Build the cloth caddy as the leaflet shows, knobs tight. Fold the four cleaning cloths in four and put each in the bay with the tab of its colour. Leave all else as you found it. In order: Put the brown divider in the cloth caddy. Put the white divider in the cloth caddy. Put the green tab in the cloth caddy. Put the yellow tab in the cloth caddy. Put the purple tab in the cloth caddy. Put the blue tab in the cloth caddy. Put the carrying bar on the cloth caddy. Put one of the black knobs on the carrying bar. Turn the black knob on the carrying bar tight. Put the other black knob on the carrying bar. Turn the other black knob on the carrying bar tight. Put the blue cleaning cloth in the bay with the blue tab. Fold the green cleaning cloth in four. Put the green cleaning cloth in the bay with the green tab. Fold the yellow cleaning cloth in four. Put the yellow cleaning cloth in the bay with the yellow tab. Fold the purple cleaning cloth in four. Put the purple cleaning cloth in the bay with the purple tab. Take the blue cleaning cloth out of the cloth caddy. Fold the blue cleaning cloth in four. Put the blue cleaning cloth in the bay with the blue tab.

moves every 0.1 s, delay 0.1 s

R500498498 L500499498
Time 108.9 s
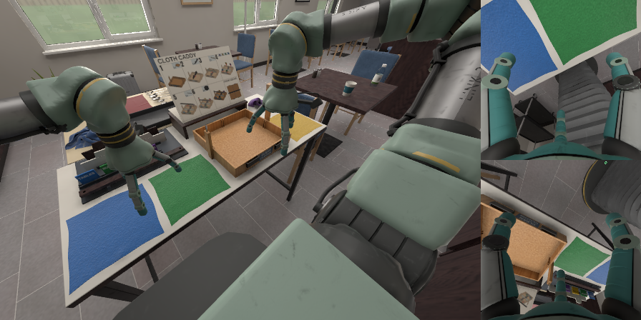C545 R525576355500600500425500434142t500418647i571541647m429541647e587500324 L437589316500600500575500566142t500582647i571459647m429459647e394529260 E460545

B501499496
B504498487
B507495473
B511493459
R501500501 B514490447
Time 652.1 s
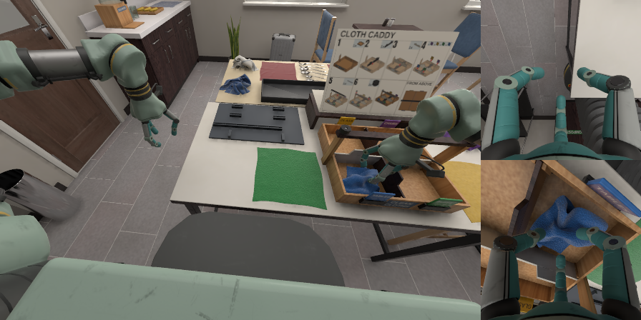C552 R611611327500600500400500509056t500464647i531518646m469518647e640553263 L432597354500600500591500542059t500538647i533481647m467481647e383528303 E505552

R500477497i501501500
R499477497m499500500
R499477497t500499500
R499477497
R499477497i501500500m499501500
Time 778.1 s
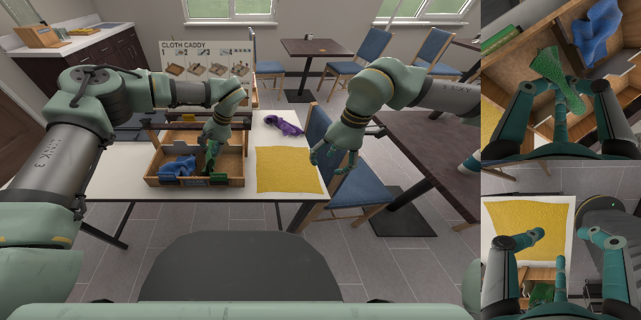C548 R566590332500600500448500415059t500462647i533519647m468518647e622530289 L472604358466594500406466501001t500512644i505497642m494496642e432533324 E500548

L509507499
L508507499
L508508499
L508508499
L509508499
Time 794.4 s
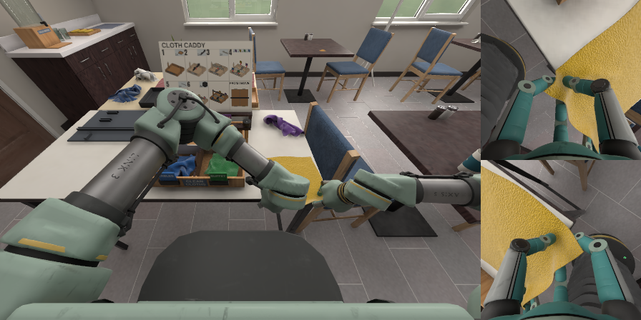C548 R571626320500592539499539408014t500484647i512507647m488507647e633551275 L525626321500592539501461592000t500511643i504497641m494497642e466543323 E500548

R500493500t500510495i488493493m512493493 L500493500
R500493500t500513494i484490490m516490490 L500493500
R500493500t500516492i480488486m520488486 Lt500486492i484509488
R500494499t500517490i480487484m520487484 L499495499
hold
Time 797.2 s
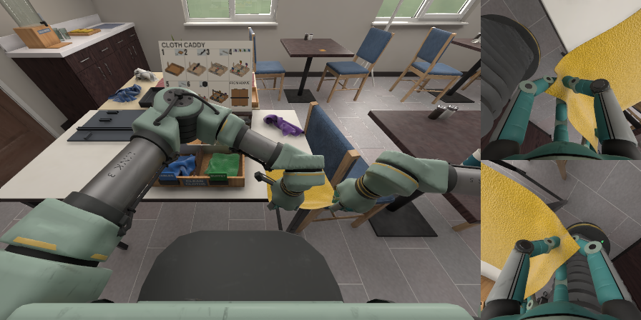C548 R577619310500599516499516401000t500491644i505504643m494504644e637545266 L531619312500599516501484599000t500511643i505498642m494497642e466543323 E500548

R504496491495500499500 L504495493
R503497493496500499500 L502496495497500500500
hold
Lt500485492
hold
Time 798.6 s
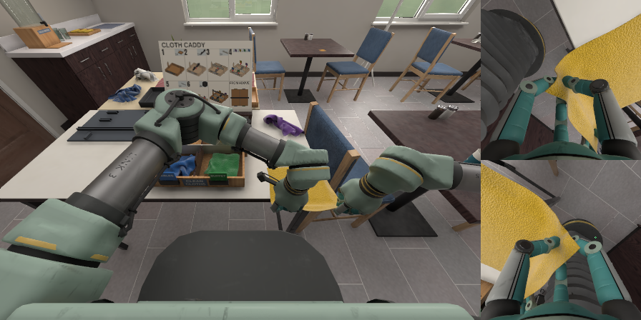C548 R578618307500599510499510401000t500491644i505504643m494504644e637544266 L532618309500599511501489599000t500511644i504498642m494497642e467543323 E500548

R495498498 L495499495
R496498497 L495499495
R496499497 L495498495
R496499498 L496498496
L497498497
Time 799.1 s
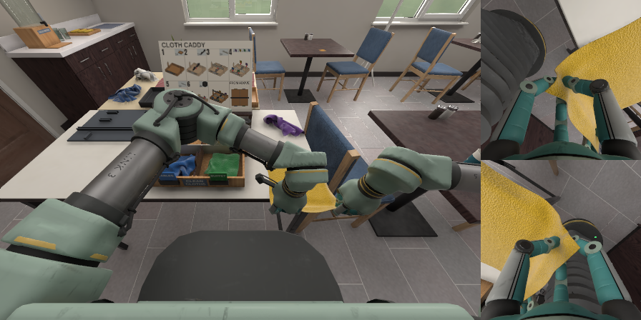C548 R577618306500599510499510401000t500491644i505504643m494504644e637544267 L531618308500599511501489599000t500511644i504498642m494497642e466543323 E500548

hold
R498498499
hold
L499499498
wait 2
R499497500 L499498501499500500500
R499495502 L499496503
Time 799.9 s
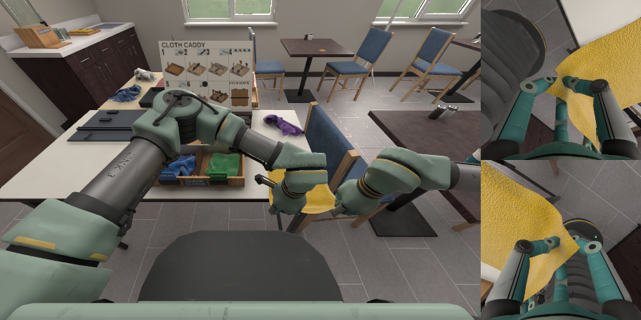C548 R577618306500599510499510401000t500491644i505504643m494504644e636544267 L531618308500599511501489599000t500511644i504498642m494497642e466543323 E500548

R499492505499500500500 L499493506498500500500
R499490507498501500500 L499491507497501499500
R500488509497501500500 L499490509497501499500
R500487510496501500500 L500489511496501499500
R500487510496501500500 L500488512496501500500
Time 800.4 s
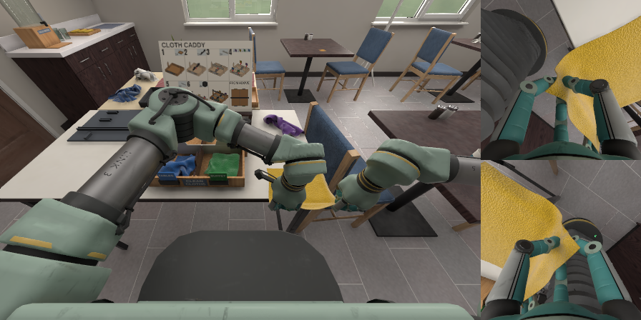C548 R577615309500600508499508400000t500491644i505504643m494504644e636543269 L531616310500600508502492600000t500511644i504498642m494497642e464542324 E500548

R500487511496501500500 L500488513496501500500
R500488512496501500500 L499489514496501500500
R500489514496501500500 L499491515496501500500
R499490515495501500500 L499492515496501500500
R499491516496501500500e493491514 L500493516496501500500
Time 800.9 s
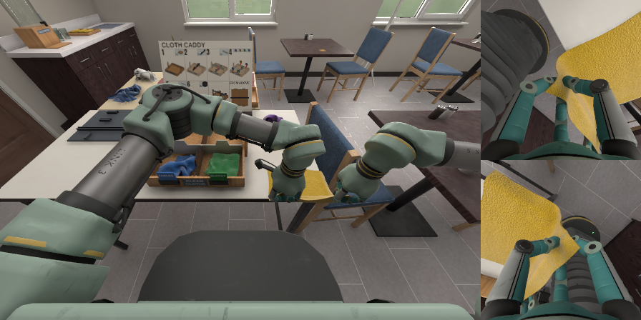C548 R577611313500600503497503400000t500491644i505504643m494504644e634540272 L531612315500600502503498600000t500511644i504498642m494497642e462541324 E500548

R499492516495501500500 L500494516496501500500
R500493516496501500500 L500494516496500500500
R500494516496500500500 L500495516496500500500
R500495516496500500500 L500495516496500500500
R500496517496500500500 L500496516496501500500
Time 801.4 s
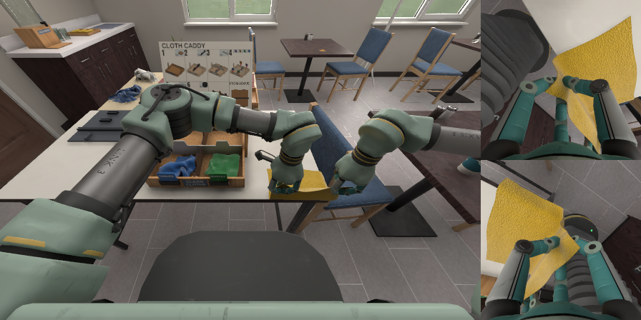C548 R577613322500600496497496400000t500491644i505503643m494504644e631542281 L531615324500600496502504600000t500511644i504498642m494497642e461544325 E500548

R500497517496501500500 L500497516496501500500
R500500516496501500500 L500499516496501500500
R500502516496501500500 L500501516496501500500
R500504515496501500500 L500502516496501500500
R500505516496501500500 L500504516496501500500
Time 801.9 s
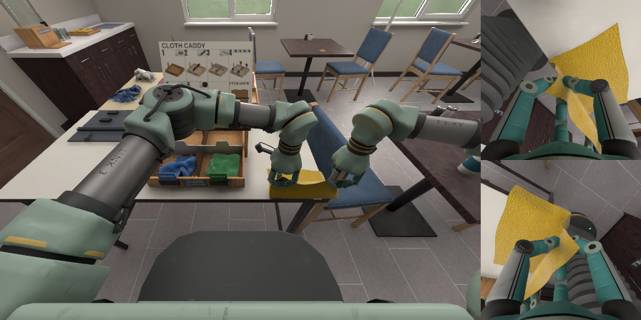C548 R578614329500600491496491401000t500491644i505503643m494504644e627541286 L531615330500600490504510599000t500511644i504498642m494497642e463545325 E500548

R500505516496501500500 L500504516496501500500
R500505516496501500500 L500505515496500500500
R500505515496501500500 L500505515496500500500
R500506515496500500500 L500505515496501500500
R500507514496500500500 L500506514496501500500
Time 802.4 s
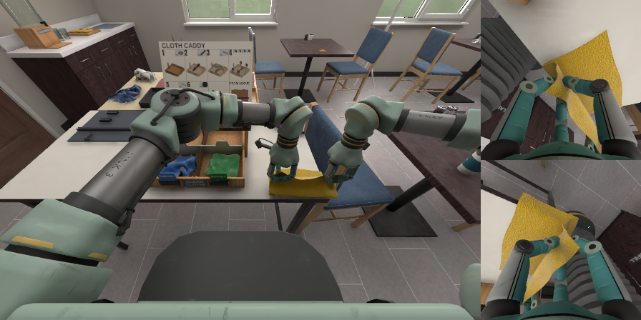C548 R578616335499599485495485401000t500491644i505503643m494504644e623542292 L532617336499599485504515599000t500511644i504498642m494498642e465547324 E500548

R500508514496500500500 L500507514496501500500
R500510512496501500500 L500509513496501500500
R500511512496501500500 L500510512496501500500
R500511511496501500500 L500511512496501500500
R500511511496501500500 L500511511496501500500
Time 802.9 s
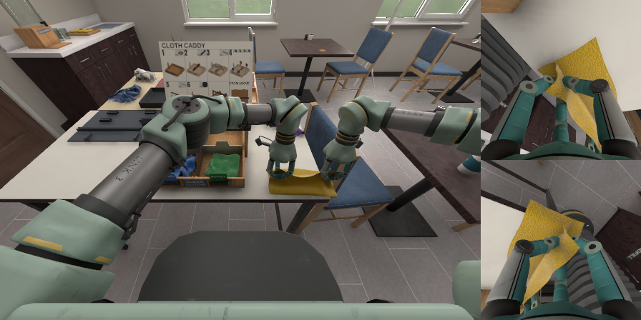C548 R578620339499598480495480402000t500491644i505503643m494504644e620543296 L532620341499598480506520598000t500511644i504498642m494498642e469550323 E500548

R500511510496501500500 L500510510496501500500
R500510509497501500500 L499509509
R500508508497500500500 L499507507497500500500
R499506506 L499506505
R499503503499500500500 L499503503
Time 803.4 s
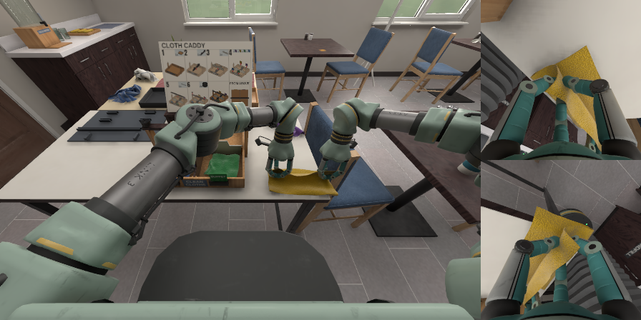C548 R579625344499597475494475403000t500491644i505503643m494504644e615546301 L532625345499597475506525597000t500511644i505498642m494498642e475554321 E500548

hold
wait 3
R499498500
R499498500501500500500 L498499499501500500500
L498499500502500500500
R499498500502500500500
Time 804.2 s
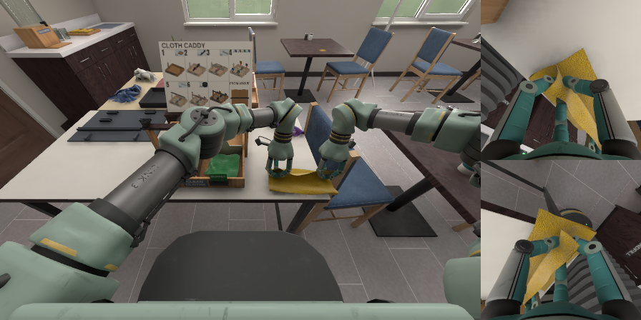C548 R579625344498597475494475403000t500491644i505503643m494504644e615547301 L533625346499597475506525596000t500511644i505498642m494498642e476555321 E500548

R500499501503500500500t500512494i487492491m515491490 L499498501503500500500
R500499502504500500500t500501499i499499499m502498498 L499498501504500500500t500485492i484509488m517509488
R500499502505500499500t500494502i508504503m493504502 L499498502505500500500t500490495i489506493m512506493
R500498502506500499500t500493502i511505504m490505503 L499499503506500499500t500500499i502498501m499499501
R500498503507500499500t500490502i513507503m488507503 L499499503506500499500t500508502i512493504m490493504
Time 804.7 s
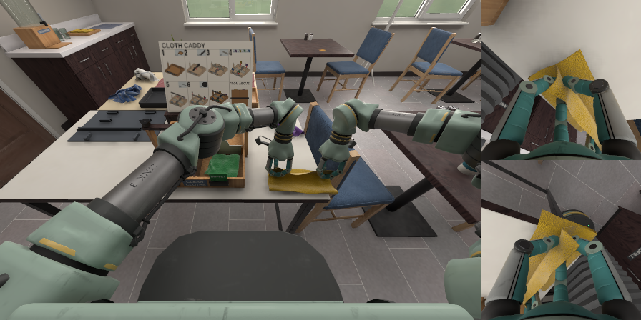C548 R579625345499598479494479402006t500487646i508505645m491505645e616547300 L533625347498598479506521598000t500512644i505498642m494497643e475554321 E500548

R499498504507500500500t500495500i507504501m494504501 L499499504507500499500i513492504m489493504
R500499504507500500500t500493500i507504500m493504500 L499498504508500499500t500512502i515491503m486491503
R499499504508500500500t500497500i503502500m497502500 L499498505508500499500t500505501i506496501m494496501
R500499504508500499500t500493500i506504500m493504500 L499498505508500499500t500508500i507496500m492495500
R500498505508500499500t500496500i503502500m496502500 L499499505508500499500t500504500i503498500m496498500
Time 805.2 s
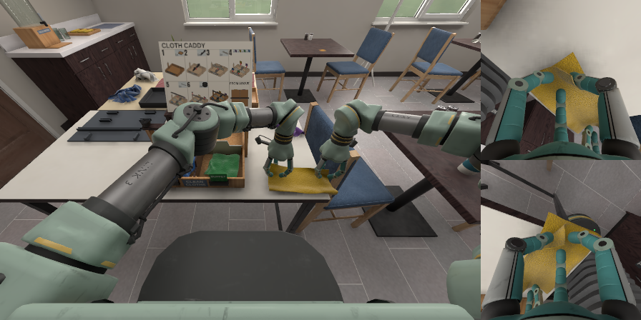C548 R579626347499599488494488401030t500477647i520511647m480512646e618547298 L533625350500599488506512599029t500523647i520489646m481489647e472553322 E500548

R500499505508500499500t500492500i507504500m493504500 L499499506508500500500t500508500i507496500m493496500
R500499506508500499500t500496500i503502500m497502500 L499499506508500500500t500504500i504498500m496498500
R499499505508500500500t500493500i507504500m494503500 L499499507508500500500t500507500i507496500m494496500
R499499505508500500500t500497500i504502500m497502500 L499499506508500499500t500503500i504498500m496498500
R499498505508500500500t500494500i506503500m494503500 L499499506508500499500t500506500i506497500m494497500
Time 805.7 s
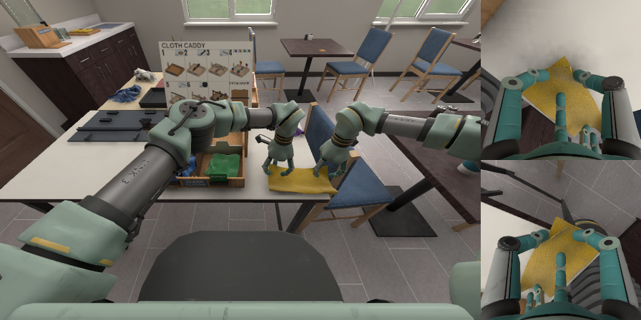C548 R579626350500600498494498400048t500468647i527516647m473516647e620548296 L533626353500600498506502600048t500532646i528484646m473484647e471552323 E500548

R499498505507500499500t500497500i503502500m496502500 L499499505507500499500m496498500
R500498504506500499500t500495500i504503500m495503500 L499499505506500500500t500505500i504497500m495497500
R500499503505500499500i503502500 L499499504505500500500t500504500i503498500
R500499502505500500500t500496500i504502500m497502500 L499499503505500500500t500503500i503498500m497498500
R499499502t500497500m498501500 L499499502t500503500m498499500
